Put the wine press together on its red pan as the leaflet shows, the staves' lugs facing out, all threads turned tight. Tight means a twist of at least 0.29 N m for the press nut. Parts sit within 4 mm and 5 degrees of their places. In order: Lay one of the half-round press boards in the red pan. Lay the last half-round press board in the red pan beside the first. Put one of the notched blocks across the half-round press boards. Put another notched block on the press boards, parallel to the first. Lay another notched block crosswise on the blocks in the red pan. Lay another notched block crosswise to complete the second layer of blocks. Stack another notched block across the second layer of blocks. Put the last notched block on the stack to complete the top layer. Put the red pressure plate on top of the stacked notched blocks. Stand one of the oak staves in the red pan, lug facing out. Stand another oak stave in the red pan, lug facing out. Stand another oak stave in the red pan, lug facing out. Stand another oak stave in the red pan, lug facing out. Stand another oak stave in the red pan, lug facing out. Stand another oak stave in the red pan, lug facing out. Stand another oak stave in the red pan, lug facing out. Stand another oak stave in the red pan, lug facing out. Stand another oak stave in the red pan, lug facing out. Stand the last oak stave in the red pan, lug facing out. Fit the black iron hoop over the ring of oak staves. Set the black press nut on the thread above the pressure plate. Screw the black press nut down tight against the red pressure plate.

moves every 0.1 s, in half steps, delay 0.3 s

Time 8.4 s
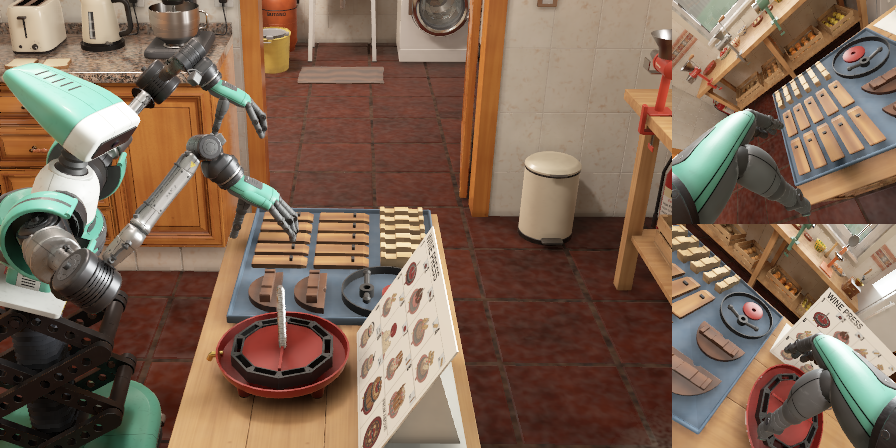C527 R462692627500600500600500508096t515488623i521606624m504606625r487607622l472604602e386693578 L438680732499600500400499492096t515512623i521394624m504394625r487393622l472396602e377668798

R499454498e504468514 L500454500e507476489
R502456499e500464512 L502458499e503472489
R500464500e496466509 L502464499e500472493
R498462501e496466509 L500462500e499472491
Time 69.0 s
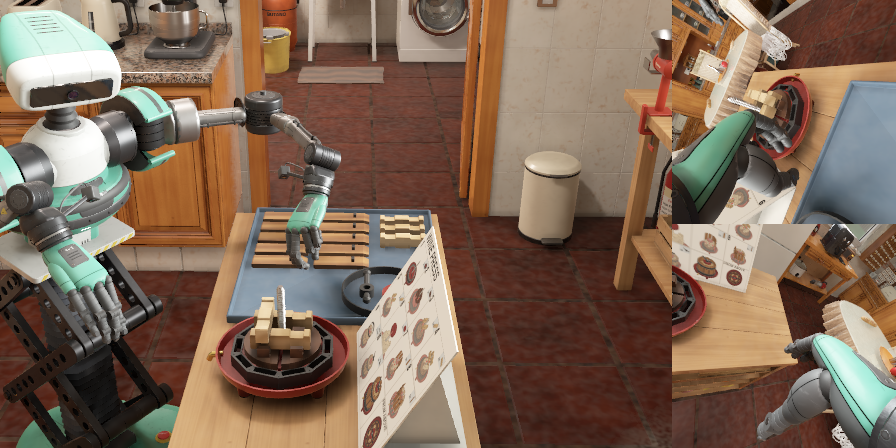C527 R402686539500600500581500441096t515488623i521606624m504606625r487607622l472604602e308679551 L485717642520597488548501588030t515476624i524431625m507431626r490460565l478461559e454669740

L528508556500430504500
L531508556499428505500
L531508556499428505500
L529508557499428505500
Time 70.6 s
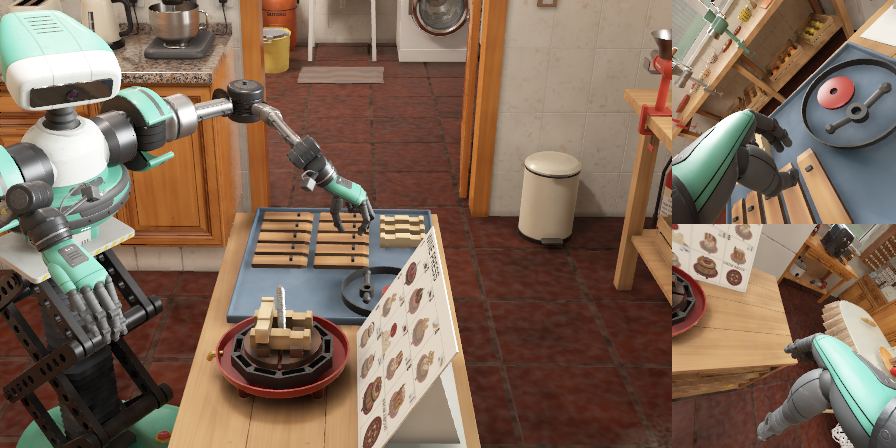C527 R402686539500600500581500441096t515488623i521606624m504606625r487607622l472604602e308679551 L508725692501600510400501500030t515476624i524431625m507431626r490460566l478461559e440669762

L530510559497428499500
L530512559497428499500
L528514560497428499500
L529512562496428498500
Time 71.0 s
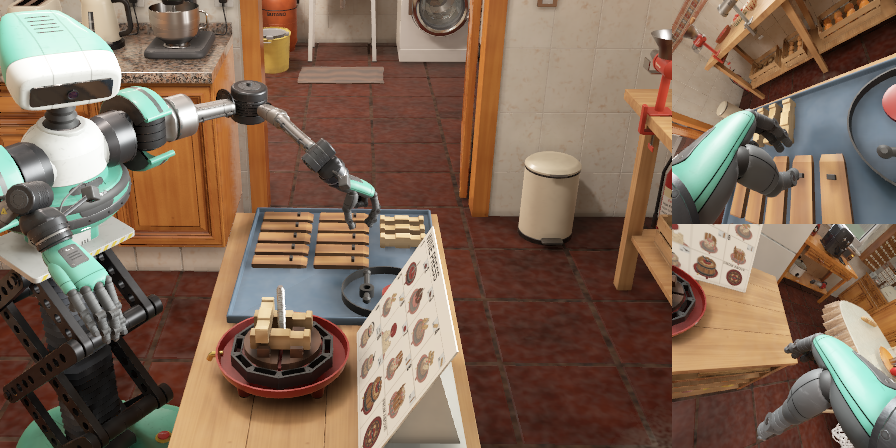C527 R402686539500600500581500441096t515488623i521606624m504606625r487607622l472604602e308679551 L514727704498600506413501451030t515476624i524431625m507431626r490460566l478461559e443669759

L532514567498428497500e520500470
L539518579498428497500
L545520589498432497500
L546526594499446498500
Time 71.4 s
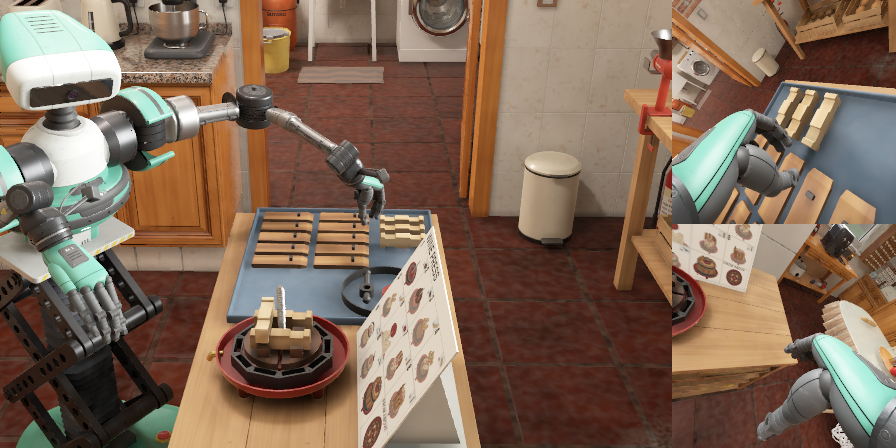C527 R402686539500600500581500441096t515488623i521606624m504606625r487607622l472604602e308679551 L520730717497600502449500414030t515476624i524431625m507431626r490460566l478461559e447670754

L543526589501462497500
L533524569501480497500
L521520543501492497500
L509512520
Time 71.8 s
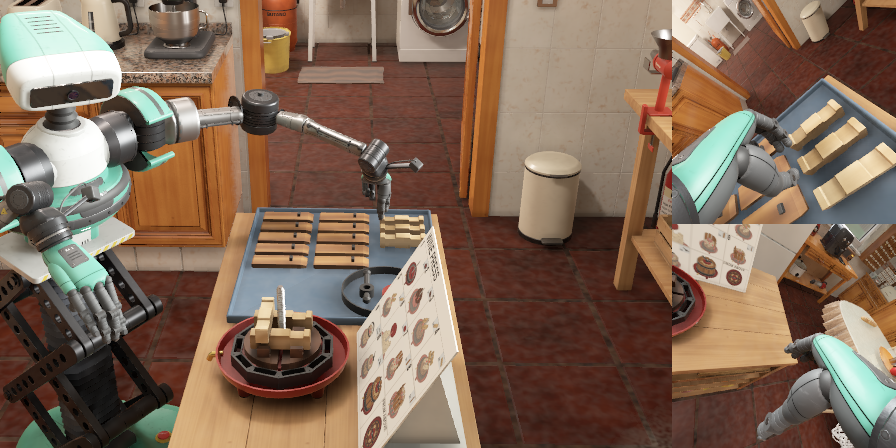C527 R402686539500600500581500441096t515488623i521606624m504606625r487607622l472604602e308679551 L529735735499600500491500400030t515476624i524431625m507431626r490460566l478461559e450672747

hold
L501500502
hold
hold
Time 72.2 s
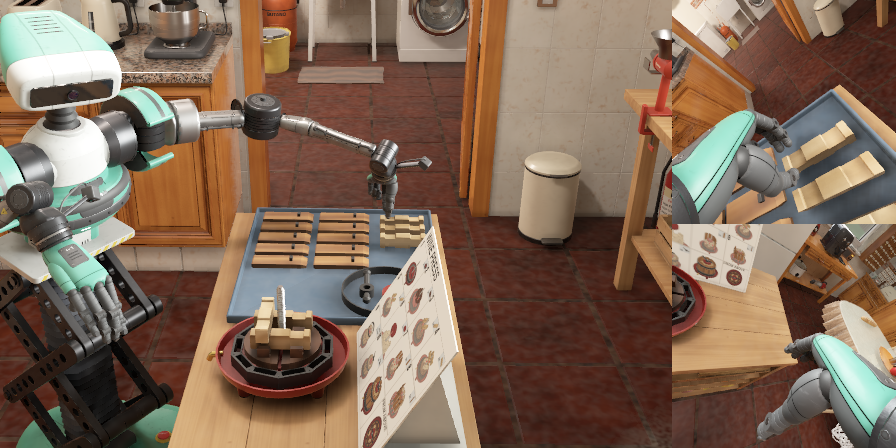C527 R402686539500600500581500441096t515488623i521606624m504606625r487607622l472604602e308679551 L532738743500600500497500400030t515476624i524431625m507431626r490460566l478461559e452674744

L499514498
L499526498
L500532500
L500530500
L500520500
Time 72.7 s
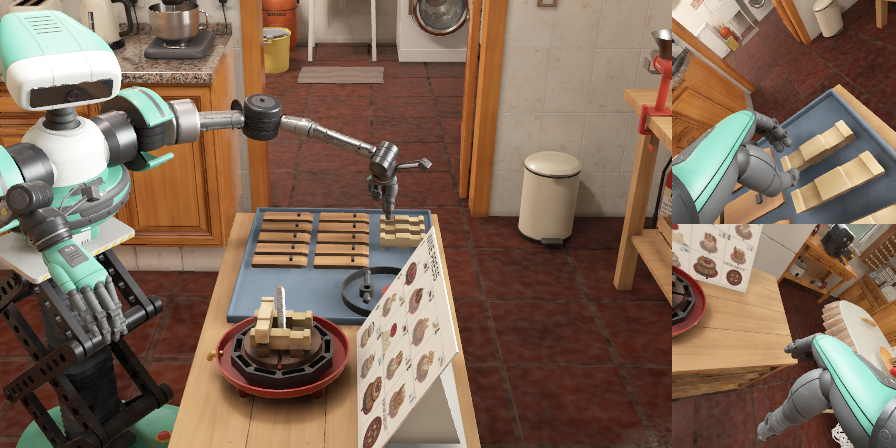C527 R402686539500600500581500441096t515488623i521606624m504606625r487607622l472604602e308679551 L532740743500600500497500400030t515476624i524431625m507431626r490460566l478461559e452674744

hold
hold
hold
hold
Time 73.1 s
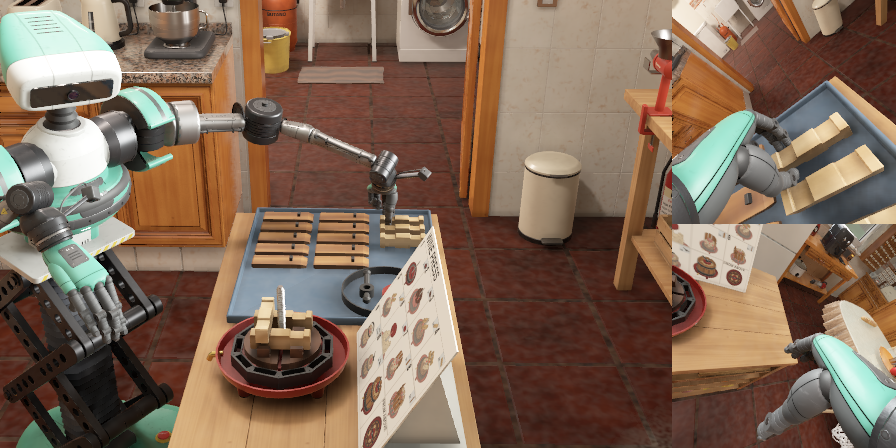C527 R402686539500600500581500441096t515488623i521606624m504606625r487607622l472604602e308679551 L532745743500600500497500400030t515476624i524431625m507431626r490460566l478461559e452676743

Lt500497500i500502500m500504499
Lt500495500i500504500m500506499
Li500504500
Lt500496500i500504500m500505500
Lt500501500i500504500m500499500
Lt500494498i500502499m499502499
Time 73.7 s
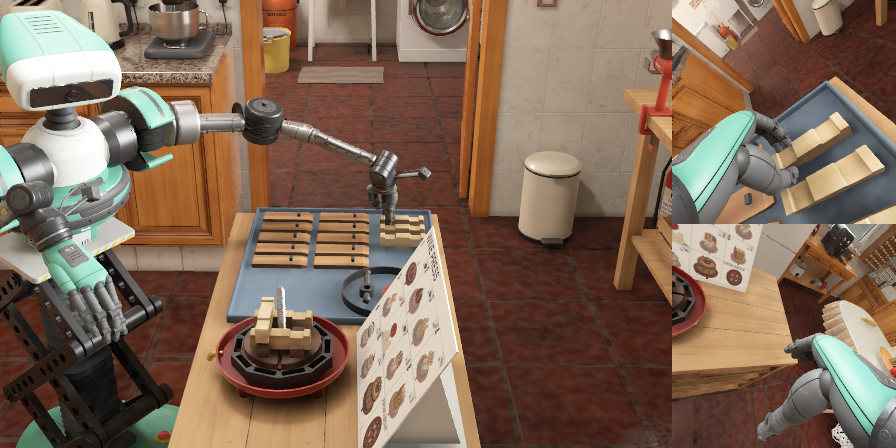C527 R402686539500600500581500441096t515488623i521606624m504606625r487607622l472604602e308679551 L532745743500600500497500400023t515472624i524434625m507435625r490460566l478461559e452676743

Lt501481494i499507498m499508497r500500498l501500498
Lt503469488i498513495m499514494r500500497
L499496498t504468487i498515495m499515493r500500497l501500497
L498482497i498516494m499516493r500500497
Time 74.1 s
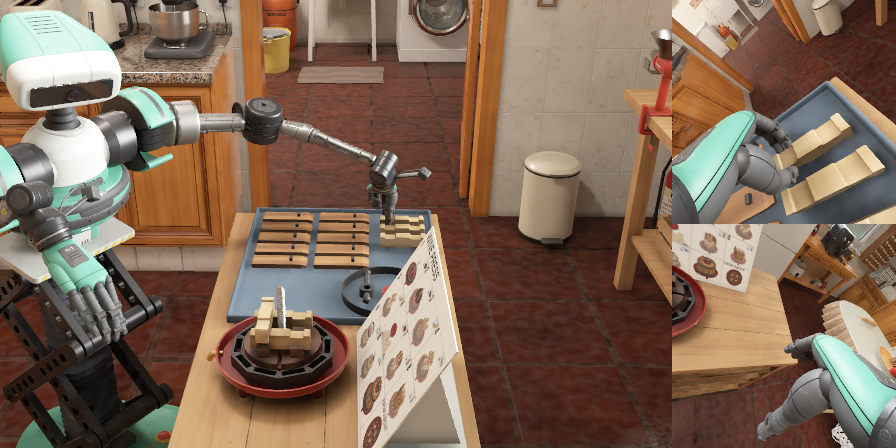C527 R402686539500600500581500441096t515488623i521606624m504606625r487607622l472604602e308679551 L532745743500600500497500400021t515472624i524436625m506436625r490460566l478461559e452676743

L498464492r500500497l500500498
L489444469500504500500r500500497l500500498e497476511
L476430440500508500500t503471488i498515495m500515494r500500497l500499498e496472514
L465432412500516500500t503472489m500514494l500499498e497476511
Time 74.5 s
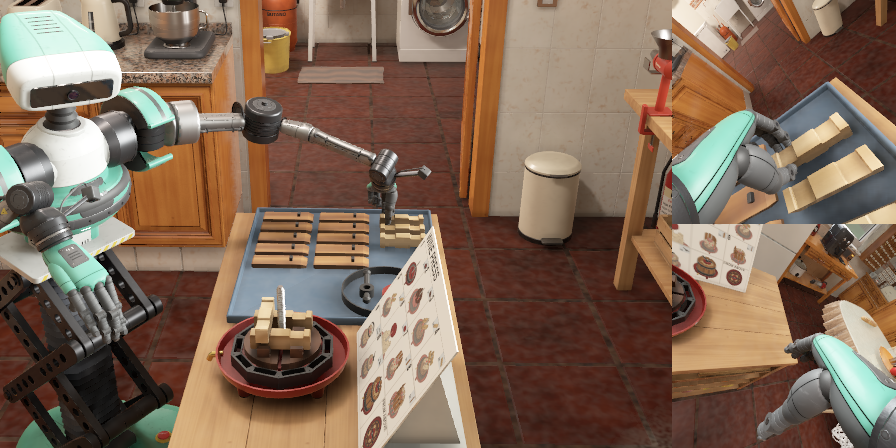C527 R402686539500600500581500441096t515488623i521606624m504606625r487607622l472604602e308679551 L532743743500600500497500400018t515469624i524436625m505436625r490460562l479460556e452676743

L458444393501526502500t503473489i498514495r500499497l500499498e497484506
L454454381501536502500t503474490m500513494l500499498e500486500
L453462379501542502500t503475491i498513496m500513495l500499498
L453464377498546501500t503476491i498512496m499512495r499499499
